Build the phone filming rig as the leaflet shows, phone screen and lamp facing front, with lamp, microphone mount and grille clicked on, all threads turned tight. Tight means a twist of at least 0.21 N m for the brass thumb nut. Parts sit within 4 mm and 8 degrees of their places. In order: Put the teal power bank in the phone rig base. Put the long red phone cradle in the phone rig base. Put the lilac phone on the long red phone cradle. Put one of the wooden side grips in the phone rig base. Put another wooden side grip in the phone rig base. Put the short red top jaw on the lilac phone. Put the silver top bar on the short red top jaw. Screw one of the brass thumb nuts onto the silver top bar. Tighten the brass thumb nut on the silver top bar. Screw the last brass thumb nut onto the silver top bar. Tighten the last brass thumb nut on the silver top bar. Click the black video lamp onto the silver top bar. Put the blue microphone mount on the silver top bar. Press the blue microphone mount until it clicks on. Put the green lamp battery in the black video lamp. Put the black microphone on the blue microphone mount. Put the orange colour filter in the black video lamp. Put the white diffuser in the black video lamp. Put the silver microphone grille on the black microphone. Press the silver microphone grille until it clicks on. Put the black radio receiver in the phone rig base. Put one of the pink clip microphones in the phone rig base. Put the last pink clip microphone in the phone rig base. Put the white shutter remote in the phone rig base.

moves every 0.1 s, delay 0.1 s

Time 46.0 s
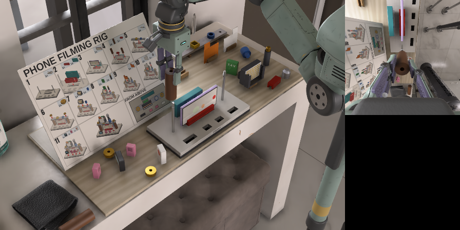C542 R499697507500600500567500426030e561663565

R500514501
hold
R500500499
hold
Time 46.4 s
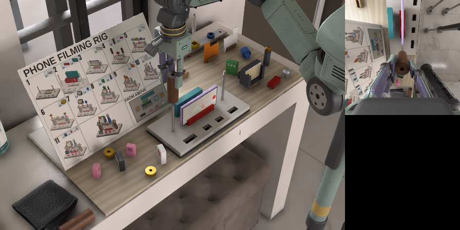C542 R499702508500600500567500426030e563666567

hold
R500501500
R500503500
R501506500
R501508499
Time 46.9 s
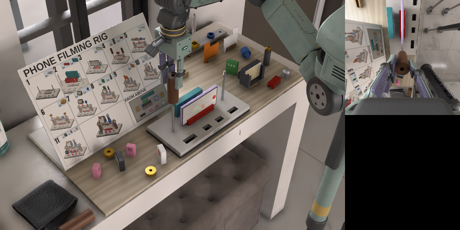C542 R499702508500600500567500426030e562666567

R500509499
R500510500
R500512500
R500512500
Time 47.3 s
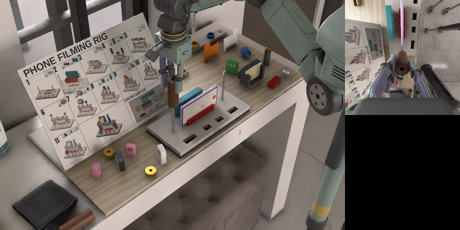C542 R499706507500600500567500426030e562667568

R500507500
hold
hold
hold
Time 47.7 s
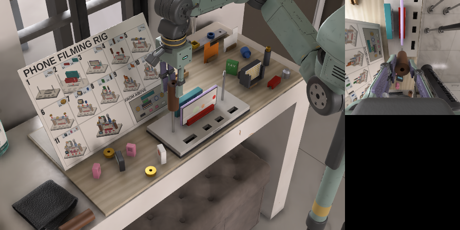C542 R499709507500600500567500426030e563669569

hold
hold
R500512500
R500525500
R500532501
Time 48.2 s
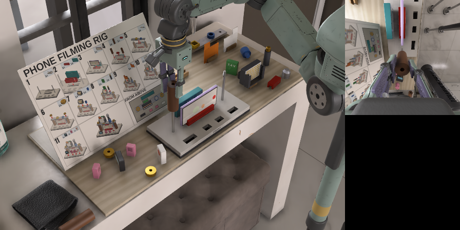C542 R499709508500600500567500426030e562669569

R500531500
R501531500
R500529500
R500526500
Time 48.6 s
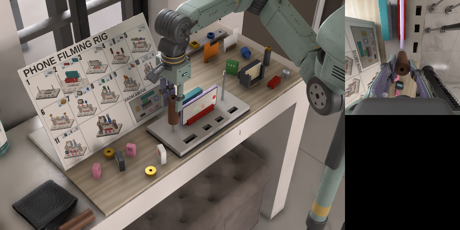C542 R499724508500600500567500426030e562675571

R500520500e498515504
R500511500e499510503
R500504499499500500512e500504501
hold
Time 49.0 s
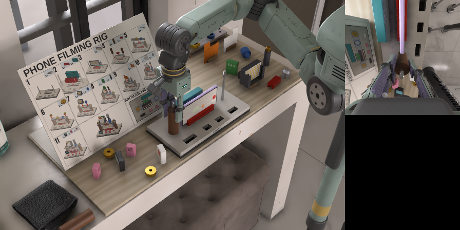C542 R499733508500600500567500426030e562680572

hold
hold
hold
hold
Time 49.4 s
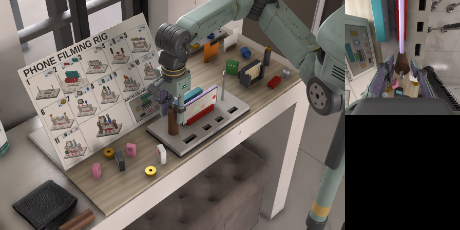C542 R499732507500600499567499426042e562680572

R500489500
R500478500501499500500
R497471496501494499500
R494473491501489498508
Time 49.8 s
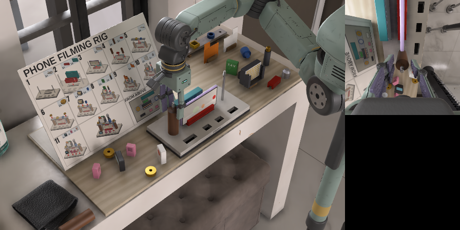C542 R499727507500600500568500427042e562678572

R489481486502482498500
R485489481504476498500
R482497477505471497500
R481501475505469497500
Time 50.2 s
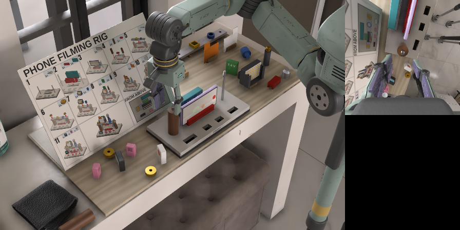C542 R495720502502600503583500444050e554674566

R480504474505467498500
R480506474505467499500
R479506473505466500500
R479507474506466501500
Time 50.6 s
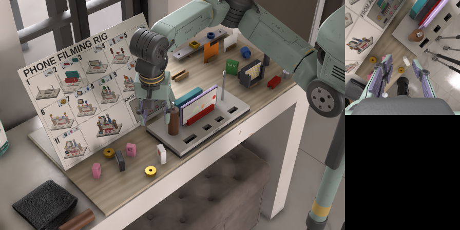C542 R486721490502599513600499492050e541675554

R479506474506465502500
R479506474505466502500
R479506473505466503500
R479507473505466503500
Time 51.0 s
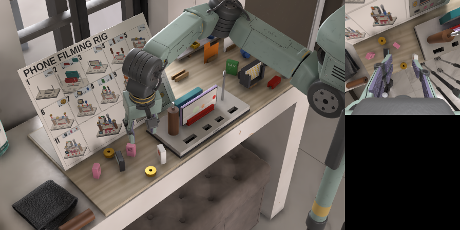C542 R477724480493598519592499540050e532676544

R479506473504466504500
R478506473504466504500
R479506473503466505500
R479507473503466505500
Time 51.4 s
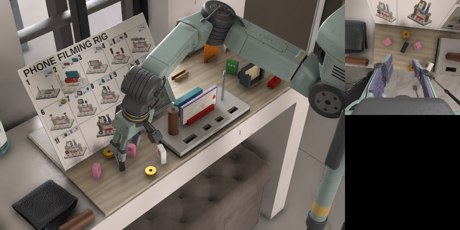C542 R470726470480596519567499574050e527677536

R479506473502466506500
R479506472501466506500
R479505472500466506500
R479506472500466506500
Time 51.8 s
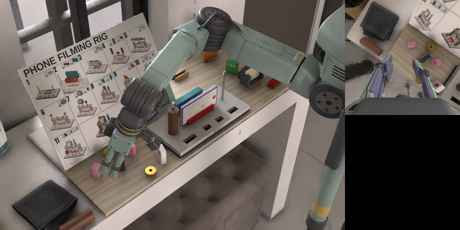C542 R461729458466594509525499597050e524679532

R479506472499466506500e496518501
R480507473499467506500e496520501
R481508474498468506500
R482509474497469505500
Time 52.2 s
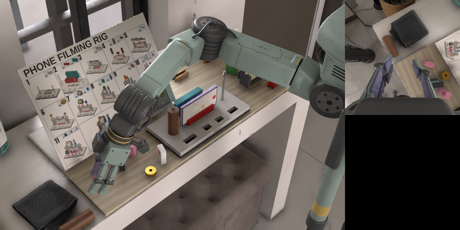C542 R452731447459591491477499597050e522686531

R483512477497472505500
R486516481497477504500
R491521488498485502500
R496522494499492501500
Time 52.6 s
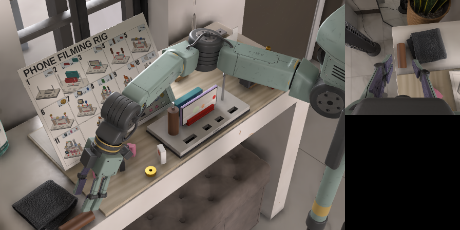C542 R445737436461587470439500579050e520694529

R499515499
hold
hold
hold
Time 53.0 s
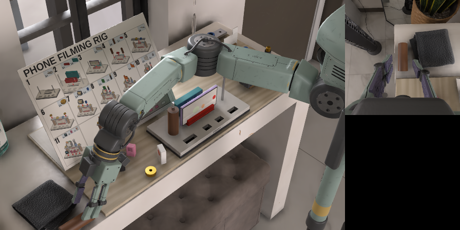C542 R444743436462587468435499576050e520698529

R499507501
R499513501
R499517501499500500500
R500517500
R500516501
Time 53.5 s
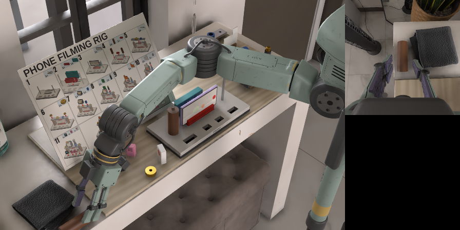C542 R444747436462587468435500576050e520700529

R500515500
R500510500
hold
hold
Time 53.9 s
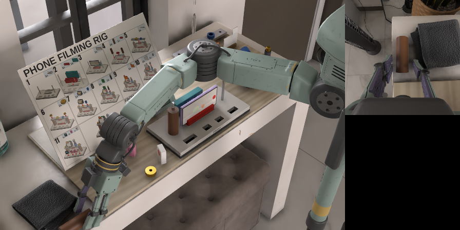C542 R444753436462586468435500576050e520703530

R500500500500500500477
R500500500
hold
hold
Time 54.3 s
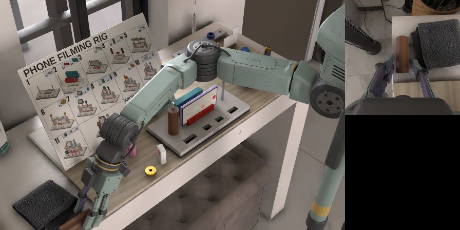C542 R444753436462586467435500576043e520703530

hold
hold
hold
hold
R505487504501502499500
